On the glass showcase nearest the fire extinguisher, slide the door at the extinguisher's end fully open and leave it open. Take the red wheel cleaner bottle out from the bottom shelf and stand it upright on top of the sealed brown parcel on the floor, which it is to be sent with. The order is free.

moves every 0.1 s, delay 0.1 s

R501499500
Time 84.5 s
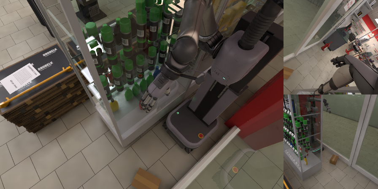C559 R515631322500600500423500436081t513490603i518589604m503590605r489590602e555588409

R499501501502500501500
R497503503504500503500
R493507507509500507500
R489511512513501510500
R486514515516501513500
R483516517518501514500
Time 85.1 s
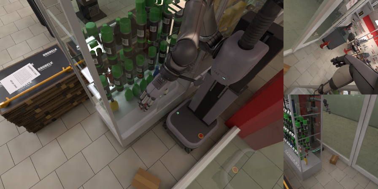C559 R512633324494600508423501436081t513490603i518589604m503590605r489590602e556587407

R483517517519501515500
R482518517519501515500
R482518517519501515500
R482518518519501514500e507502483
R483517518519501514500e507503482
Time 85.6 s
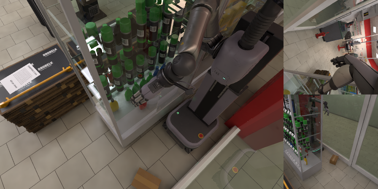C559 R504640332475591533422501438081t513490603i518589604m503590605r489590602e561587401

R483518518519501514500e507504481
R482518517519501515500e509506479
R482518517520501515500e508507478
R482518518519501515500
R482518518519501515500
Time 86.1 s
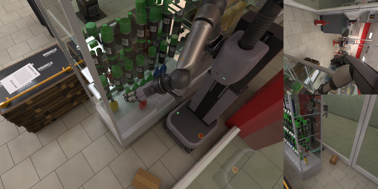C559 R495647340458571556421502439081t513490603i518589604m503590605r489590602e564589393

R482519519519500515500e503512477
R482519518519500515500e496514479
R482519519519501514500e489516482
R481519519519501514500e485518483
R481519519519501514500e482520484
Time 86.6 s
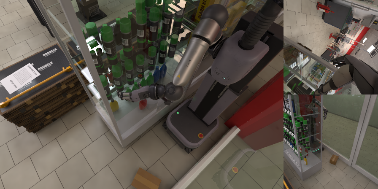C559 R487654348447544573420501440081t513490603i518589604m503590605r489590602e564594384

R481519519519501515500e480522485
R480519520519500515500e481524486
R479518523518500514500
R479515524514500511500
R480509524510500507500
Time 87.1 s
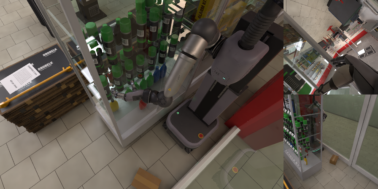C559 R478661357442511581419500442081t513490603i518589604m503590605r489590602e556603378

R484504520505500504500
R489501515
R494500508
hold
hold
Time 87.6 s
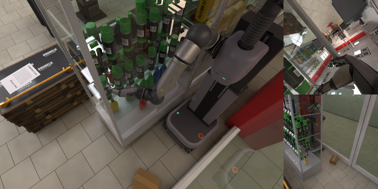C559 R471663365442500581419500442081t513490603i518589604m503590605r489590602e554606377

R501499500
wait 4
R502498500
hold
hold
hold
R504499502
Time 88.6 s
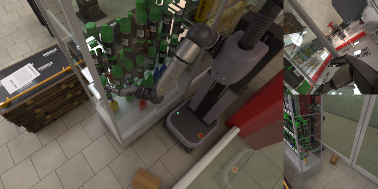C559 R471663365442500581419500442081t513490603i518589604m503590605r489590602e554606377

R506499504
R512499508500502501500
R517500512500504501500
R525500517499508503500e503494503
R534501522498512504500i499494503e498494507
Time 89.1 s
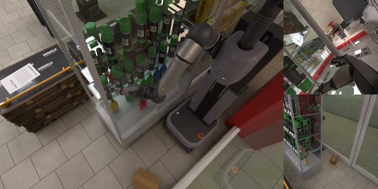C559 R474663367443500582418499443081t513490603i519596601m502594604r489590602e555605377

R544501528497517506500i498489505m502492502e498495506
R550501533497520507500i497485506m503488503
R551501538497521507500i495484506m504487503
R549502535498520507500i499495502m501497500
R549503533498519507500i500503499m500502499e509496498
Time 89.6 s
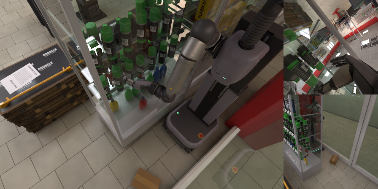C559 R492664379463500593408490463081t513489603i517585606m503587606r489590602e556602378

R551502533499518507500e508496500
R552502535499517507500m500502500e507495501
R552502536499517506500e508495500
R551502536499516506500e508495500
R551502535500516506500e508496500
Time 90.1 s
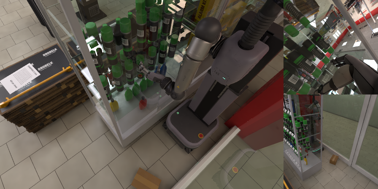C559 R513665393486499599403481486081t513489603i517586605m503590605r489590602e560600378

R550501535500515506500e507496500
R549501535501514505500e507496500
R544501533501511504500e506496500
R539501528501509503500e506497500
R529500521500506503500e505498500
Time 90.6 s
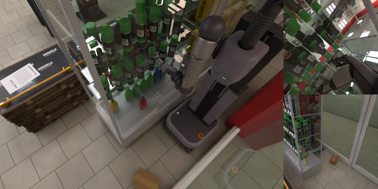C559 R533666407504498600404474504081t513489603i517586605m503590605r489590602e563599378

R520500515500504502500
R511499508
hold
R502499501500501500500
R501500500
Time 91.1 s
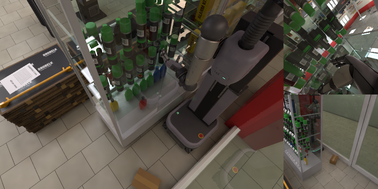C559 R540666412509499600404472508081t513489603i517586605m503590605r489590602e565598378

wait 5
R500500499
hold
hold
R501500500
hold
hold
R499499493501500497500
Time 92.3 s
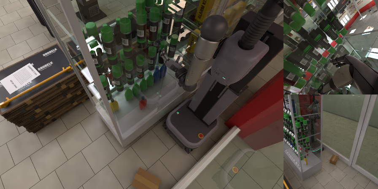C559 R540666412509499600404472509081t513489603i517586605m503590605r489590602e565598378

R497499484503500494500
R491499471505500490500
R484499460506499488500e491509495
R473499455506498490500e488512494
R463499454504497493500e486514493
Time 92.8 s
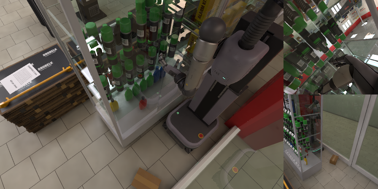C559 R536666403508492599402482507081t513489603i517586605m503590605r489590602e564599377

R455499456502496497500e486516492
R450499457501495499500e486518491
R448499458500495500500e486520490
R447498458500495500500e486523489
R447498458500495500500e486525489
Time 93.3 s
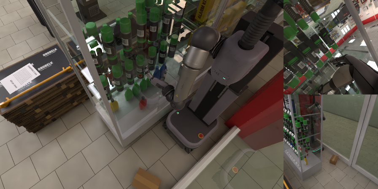C559 R517666384503489599401486502081t513489603i517586605m503590605r489590602e558606374

R447499458500495500500e485529488
R447499458500495500500e485533488
R448499459500494501500e485536488
R451499461e487539489
R455499465500495501500e486540491
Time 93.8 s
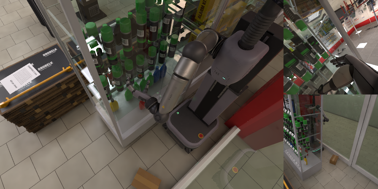C559 R495666367497490599401487496081t513489603i517586605m503590605r489590602e551619369

R460499474
R465498485501497500500
R472499498
R478499507
R486499511
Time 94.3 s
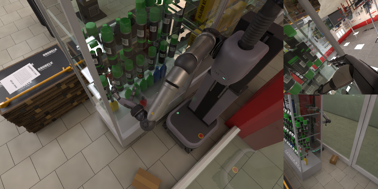C559 R479666359494489599401486492081t513489603i517586605m503590605r489590602e546633366

R492499509
R497499506
hold
hold
hold
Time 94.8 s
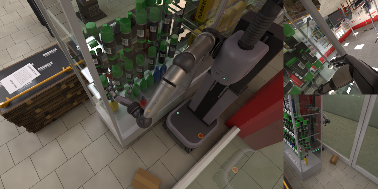C559 R476666362493489599401486492081t513489603i517586605m503590605r489590602e544633368

hold
hold
hold
R502498501
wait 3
R501499500
hold
hold
R503499502
R505499504
